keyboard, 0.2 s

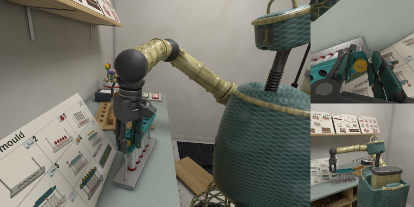R -58 296 440, -1 100 -1, -77 -1 -64, 36. Base. Camera 474, 3 35 94, 100 -8 0

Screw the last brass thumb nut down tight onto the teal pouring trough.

> d3 w5 q23
